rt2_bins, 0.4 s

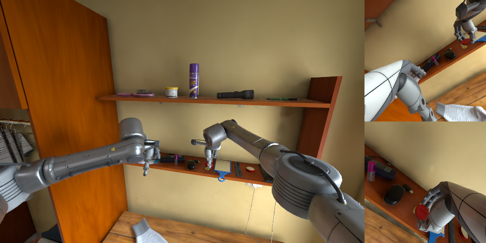R 860 62 49, 5 0 -100, 100 3 5, 41, tips 14 22 134, 26 79 135, 7 78 135, -11 44 68. L 688 302 105, 9 1 -100, -99 -9 -9, 104, tips 9 11 133, 26 -112 135, 7 -112 135, -11 -43 72. Camera 148 27 457, 94 24 -26, 25 -97 0

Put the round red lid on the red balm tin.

0 147 56 128 129 128 113 163 128 128 128 128 128 128 128 128 128 128 128 128 128 128 128 128 128 128 0 128 128 128 128 128 128 128 128 128 128 128 128
